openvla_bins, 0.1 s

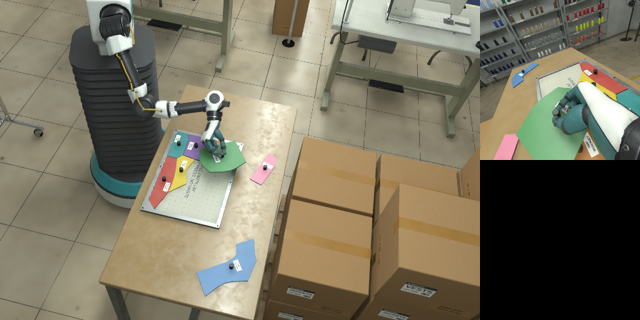R -78 -26 1844, 48 86 18, -74 51 -44, 3, tips 14 33 124, 16 59 126, 7 44 69, -9 40 62, -20 38 54. Base. Camera 1517, 8 -62 -78

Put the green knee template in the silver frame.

121 136 123 127 141 144 0 128 128 128 128 128 128 128 128 128 128 128 128 128 128 128 128 128 128
